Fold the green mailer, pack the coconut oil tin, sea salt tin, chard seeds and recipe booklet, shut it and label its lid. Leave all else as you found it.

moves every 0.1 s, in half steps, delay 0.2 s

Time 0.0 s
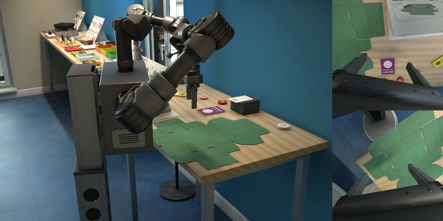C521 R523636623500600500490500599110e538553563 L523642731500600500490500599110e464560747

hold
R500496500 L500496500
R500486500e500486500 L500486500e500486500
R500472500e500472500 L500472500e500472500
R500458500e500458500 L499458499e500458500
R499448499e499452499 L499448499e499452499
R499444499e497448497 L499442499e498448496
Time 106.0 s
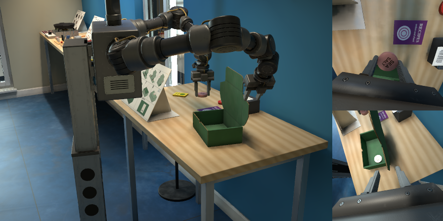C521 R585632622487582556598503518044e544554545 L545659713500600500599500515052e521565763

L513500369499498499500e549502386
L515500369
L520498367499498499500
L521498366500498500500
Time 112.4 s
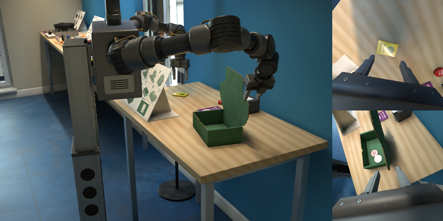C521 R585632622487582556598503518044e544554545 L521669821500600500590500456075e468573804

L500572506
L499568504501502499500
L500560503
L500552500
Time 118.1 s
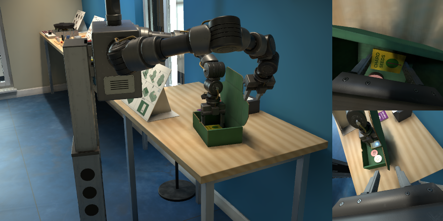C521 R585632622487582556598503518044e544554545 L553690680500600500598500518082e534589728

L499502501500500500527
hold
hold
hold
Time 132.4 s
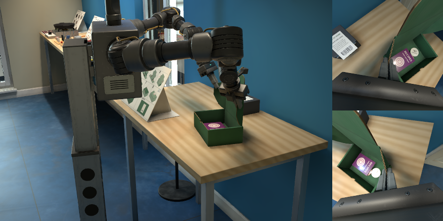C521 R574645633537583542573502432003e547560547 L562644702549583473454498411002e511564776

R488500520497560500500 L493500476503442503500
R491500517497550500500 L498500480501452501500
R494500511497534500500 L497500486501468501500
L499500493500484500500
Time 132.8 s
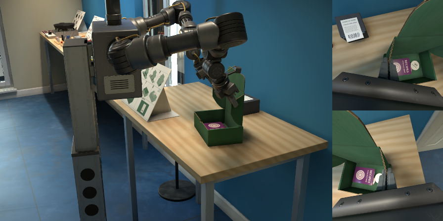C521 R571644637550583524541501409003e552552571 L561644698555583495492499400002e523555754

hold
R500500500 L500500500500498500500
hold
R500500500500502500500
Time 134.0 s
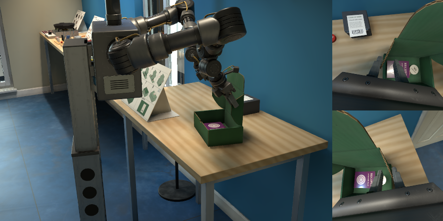C521 R571645637552583519534500406041e552551577 L561644697555583499499499400045e525554750

R497494497500498500500 L496496501
R487476490501488501500e488476470 L484476507500510500500
R478454477503482503500e479466432 L471456514497518503500
R475446463512492513500e471474395 L466446525483508508500
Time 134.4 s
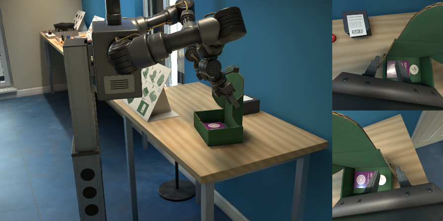C521 R570643637551584521536501407044e551549575 L560643697555584498498499400044e524553751

R481452457525512526500e466492375 L468452533467488515500
R495474460533536537500 L482472536456464523500
R509492466539552546500 L496492534448448530500
R518502472541562549500 L506502533446440533500
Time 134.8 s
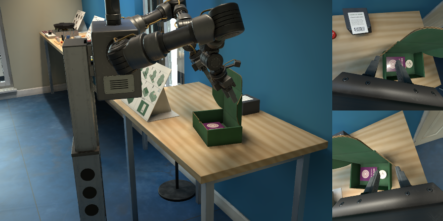C521 R567634630541586530530518406044e546546554 L554634703549586485503481402044e513551769

R519504474541564549500 L509504533446438533500e448534567
R515502472540562547500 L505500531446438530500e445536564
R513498471540562547500 L502500531446436533500e445538561
R516500473539564549500 L504500530447436534500e451538550
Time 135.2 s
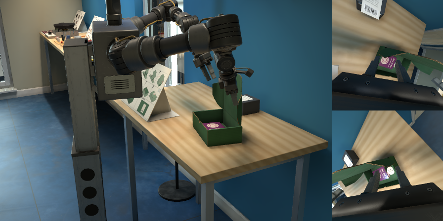C521 R570635624526588540481546413044e541554539 L556635709538588471547454425044e503557782

R520506478533564552500 L511506529451436539500
R526522486521562557500 L522520523461438546500
R530532494510558562500 L528534518469442555500
R533542499501556568500e534514547 L532542511475444563500
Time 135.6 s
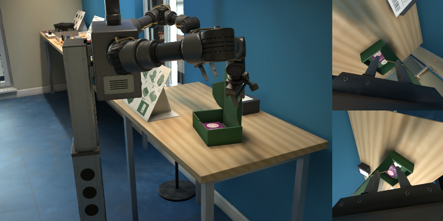C521 R573636620516585550432546443044e537561531 L557636715532585458583454469044e496564790

R532544505499554568500 L531544506478446563500
R525538523502546562500 L530536485478454558500
R515528544510538551500 L528528462474464545500
R499516568518522533500 L524516435473478526500
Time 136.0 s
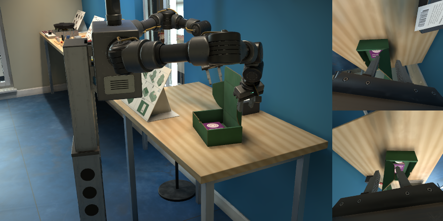C521 R580644621495587549404509473044e544565540 L563644715512587452599491507044e504569784

R488506583524510516500 L519508418472490508500e523540481
R483500592531502506500 L516498407468498495500e512544486
R481498593538502505500 L513496407462498492500e507556493
R484500587542502507500 L513498413459498492500
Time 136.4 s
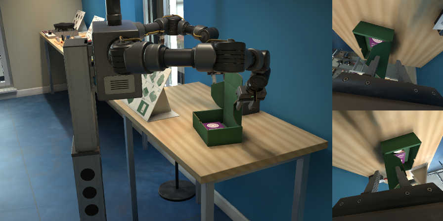C521 R579646636486577562402496483044e548574546 L567646701508577437598504517044e510577779

R489500575539502506500 L514500425462498492500
R495502547525500503500 L511502454475498494500
hold
R499498504
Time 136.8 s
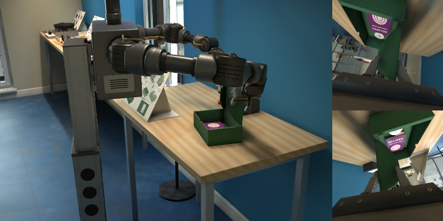C521 R576646650484560579402496483044e548585547 L570646687511560421598504517044e510589777

hold
hold
hold
R507500502501502501490 L506500500500500500490
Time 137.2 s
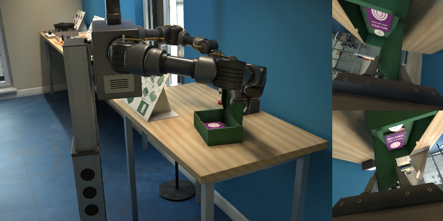C521 R576646650484559579402497482044e548586547 L570646687512559420598503517044e510589778

R511500503500502500490 L511500500500500500460
R514500503500500500490 L516500502500500500490
R514500503500500500490 L513502502500500500490
R510500502500500500466 L507500502500500500493
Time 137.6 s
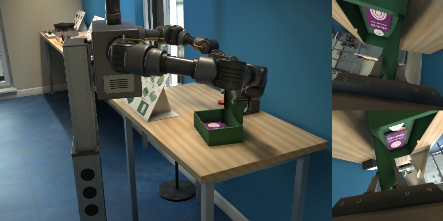C521 R578646651484559579402497483035e548586548 L572646687512559420598503517014e511589777

L503500500500500500479
hold
hold
hold
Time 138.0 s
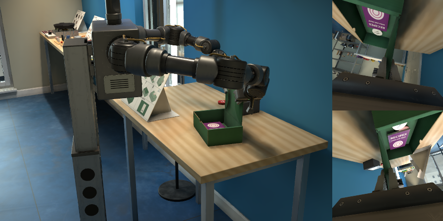C521 R579646651484559579402497482008e549586549 L572646687511559420599503516008e511589776

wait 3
L486500505503498500540
L471500514510498502540
R499500499500504497500 L465500539523498503540
R497500494502506490500 L468498564535500505540
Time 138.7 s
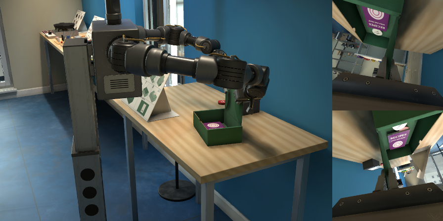C521 R578646651483559579402497481007e549586550 L571646687511559420599503516008e510588777

R483502491505506473500 L470490581539502506540
R465506489508502456500 L470480579539502506540e491422514
R451512489510500444500e463518433 L455468557540500501529
R445518489511500439500e462526437 L439454531540498495500
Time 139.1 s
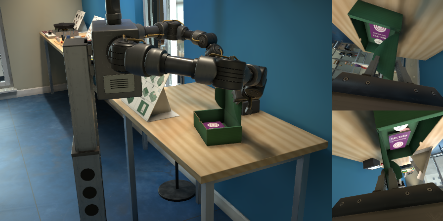C521 R576646651491559580402508483007e546587543 L565645699510575434598503517058e508577781

R448524489513500438500e460544447 L423446510540498489500
R451530489511500437500 L421444498541498488500
R455534491510498438500 L423446483541496488500
R461536491508498445500 L431452463537494489500
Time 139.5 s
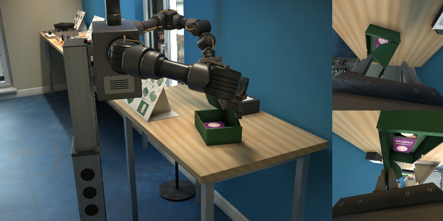C521 R567649649514551585413547486007e538595532 L553636705514589456598494518080e505563782

R473530492507500458500 L455468430527488493500e557424406
R483522494503500472500 L481486396517484498500e576442377
R492516497502500484500 L500502376508480500500e582462357
R494512497503498489500 L508508370503480500500e572480356
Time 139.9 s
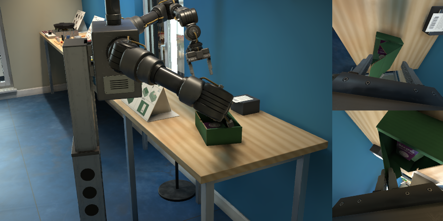C521 R560654648530539587434574489007e531606528 L542628696522595477596483522080e514549766

R496512499502500490500 L510508369500478500500e561488353
R496512499502500490500 L511510370500480500500e548494351
R494512500500500492500 L510510371501480501500
R494510500500500492500 L510516377501480501500
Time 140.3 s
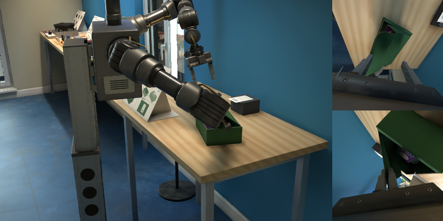C521 R559656647532535588441580490007e530609527 L544630671525595483592483535080e526546738

R496508499 L503538408500486500500
R497506500500500497500 L497564442499492499500
R499506501 L489580477500496497500
R497506503500500497500 L486584494501498496500
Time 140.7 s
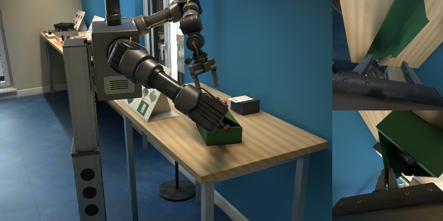C521 R558657647534533588445583490007e529612527 L545635650526596487588483545080e531550716

L496584501503500492500e512554472
R499498501503498500500 L511580503504500490500e509550472
R499498501504498499500 L531568506506500489500
R496500501504498496500 L542554509504500490500
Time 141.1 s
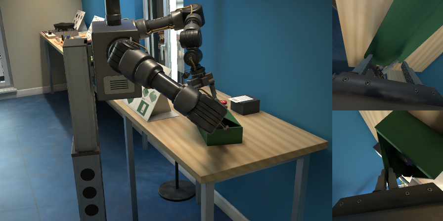C521 R558659647536533587447584490007e528612527 L543650648529595488587480546080e534561710

R493506501503500492500 L548538512503500492500
R489510500504500487500 L544526514503500494500
R486516500505498482500 L527522510504500493500
R484522498505498476500 L506522506504500493500
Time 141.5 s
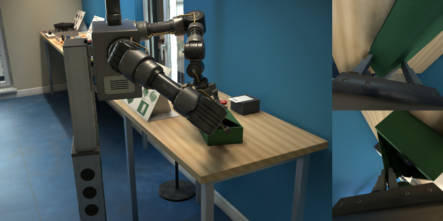C521 R558659647537530588450586491007e527615527 L550660649533594489586475545081e535567710

R487520498503498480500 L489514500497500506500
R490514498 L484504501488498520500
L491496503488498520500
hold
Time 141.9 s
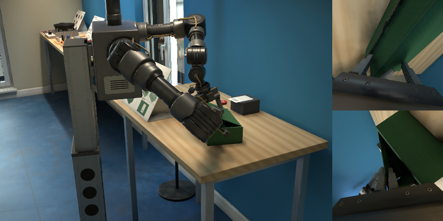C521 R556662647540522589463592494007e524621528 L550664649531594490586476545081e535570711

R499504499500500500500 L499500501497500503500
hold
L500500500
R499504499500500500529
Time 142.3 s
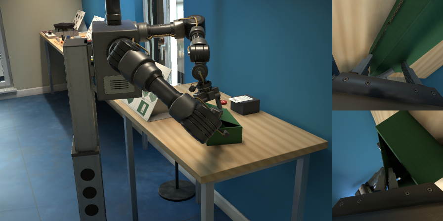C521 R556662647540522589463593493007e524621528 L549663649525596485587484546080e535571714

hold
hold
hold
R501498501
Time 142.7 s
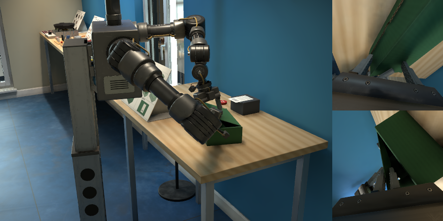C521 R556663647540522589463593493027e523621528 L549663649525596485587484546080e535571715

hold
R496496490
R486492471e488482476
R480488453
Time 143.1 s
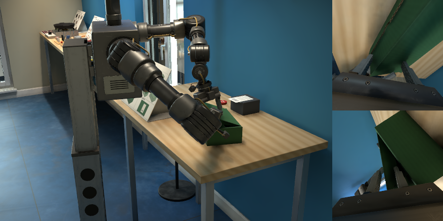C521 R555662646540522589463593493036e523621527 L549663649525596485587484546080e535571715

R474484444
R473486443
R473486443
R484486452493492498500 L496506504496502513500
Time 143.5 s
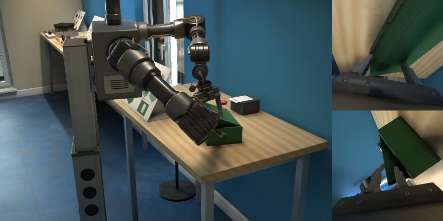C521 R551660636540522589463593493036e518616519 L549663649525596485587484546080e535571715

R499484462477478497500 L491510511487508532500
R520484481462464492500 L488518514481510538500
R537486498451454489500 L494522514485506528500
R546490511445450489500e580410540 L494530508493502513500e498522518
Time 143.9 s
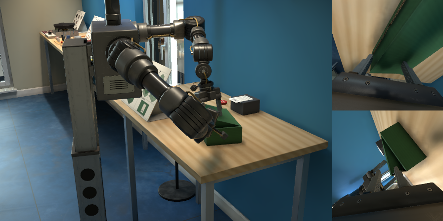C521 R550657628530532590467592478036e516604512 L548664650510597478590500543079e535574722

R549490511444450490500e592408561 L496530504
R549490505444452490500e592408575 L497524500
R549488505445454489500e590408591
R544488505449458490500
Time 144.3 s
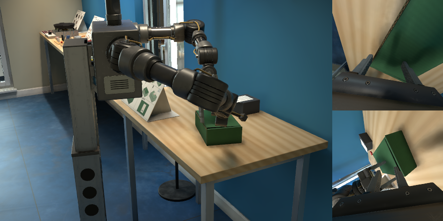C521 R559655630506561579487579440036e531588522 L547670651505597475590506542080e535578724

R537488506458464491500
R527492502472476494500
R514496500486488497500
hold
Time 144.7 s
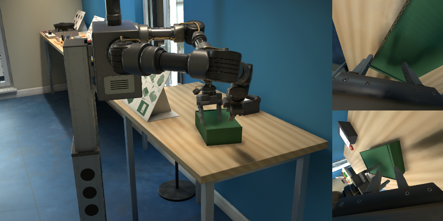C521 R566653631494580559509559420036e543575537 L547670651505597475590506542080e535578724

hold
hold
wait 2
L497472500499500501460
L497444503500504500460
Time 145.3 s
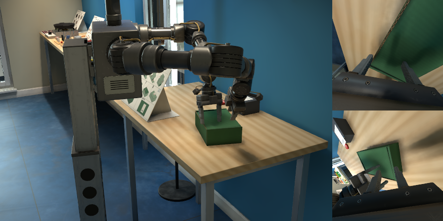C521 R566653631493582557510558419036e544574539 L547670651505597475590506542080e535578724

L495422518500518494460
R499500504497500500500 L488426537502536490460
R509506524492500500500 L486444555500552486460
R522512551484500498500 L482470565500562483464e482462568
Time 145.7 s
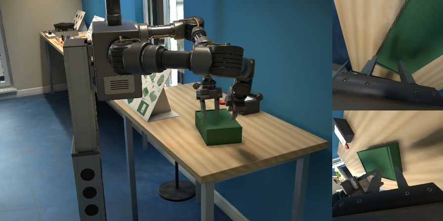C521 R566653631493582557510558419036e544574539 L547660653505597475593505536043e534569729

R537520579477500497500 L482492570500566480500e480478569
R545524596470500495500 L484494570499566479500e476478573
R549526603468500495500 L482496570500566480500
R547524604468500495500 L482494568500564480500
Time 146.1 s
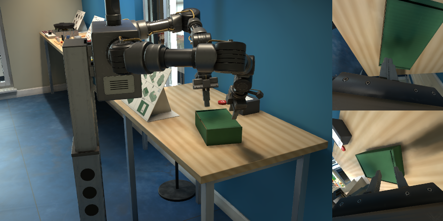C521 R571656641494588548511548413036e552571559 L543654665506596473600492496000e530564742

R549524603468500495500 L477494566500566480500
R545530596470500495500 L479494565500566480500
R531548570479502495500 L480494566500566480500
R516564540487502496500 L482494568500566480500
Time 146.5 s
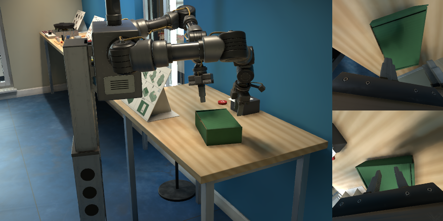C521 R581661661496596528512529405036e556571595 L540653678507595470587480454000e524562756

R505576511 L480494566500566480500e455488568
R500574500499500499500 L480492563502566479500e453488564
R486560494 L480494563502564479500e452492560
R470542495 L482494562502562482500
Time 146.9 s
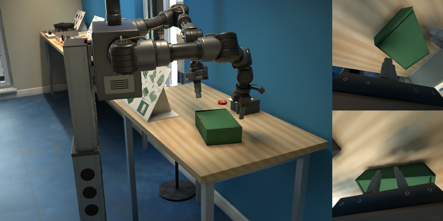C521 R583673668497598520512521403036e554580607 L536652692506594467556470423000e515560769

R456520495 L483496555500552486500
R449508493 L488496542500540489500
R448500492 L491498522500524492500
R448500492
